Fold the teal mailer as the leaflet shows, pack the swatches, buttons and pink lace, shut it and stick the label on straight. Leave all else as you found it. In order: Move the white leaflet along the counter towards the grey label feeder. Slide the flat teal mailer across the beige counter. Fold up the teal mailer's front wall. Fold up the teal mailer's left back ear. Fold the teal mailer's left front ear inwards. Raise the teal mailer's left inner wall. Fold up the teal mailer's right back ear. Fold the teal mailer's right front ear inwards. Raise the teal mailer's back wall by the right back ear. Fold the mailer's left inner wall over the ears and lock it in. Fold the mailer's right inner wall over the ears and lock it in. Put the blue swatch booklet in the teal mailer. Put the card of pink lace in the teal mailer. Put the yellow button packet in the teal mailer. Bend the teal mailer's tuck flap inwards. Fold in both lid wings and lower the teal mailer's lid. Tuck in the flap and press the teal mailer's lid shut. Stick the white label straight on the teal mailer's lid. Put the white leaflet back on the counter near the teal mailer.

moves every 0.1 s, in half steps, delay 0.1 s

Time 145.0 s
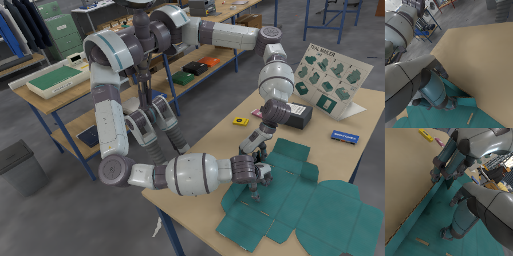C536 R537711414513599490562500579051t521508652i521604654m508554591e407653406 L534698441511599497592491538047t520488653i522395655m509446593e575611553

L512490477495470509500e506500519
L516466486493486510500t501500500i499501499e508492524
L520444501495500511500t499499499e509484531
L537440519494504508500t501500500i499502497e512482547
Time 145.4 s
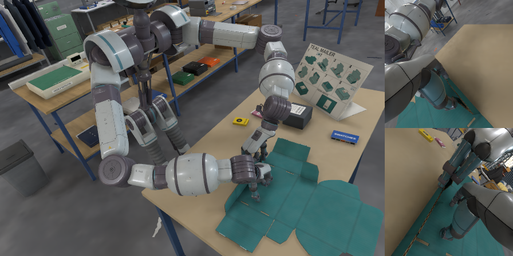C536 R537711414513599490562500579051t521508652i521604654m508554591e407653406 L536690439505600495584499554046t520487653i521397654m509446593e576609558

L563466544494496508500t501497500i500503500m500500499e513494576
L581492562493488510500t502491500i501509500m500500497e512506599
L590498566490484511500t501500498i500502496m499500500e507508605
L588502565493484510500t501499492i501501491m500500501e502508602
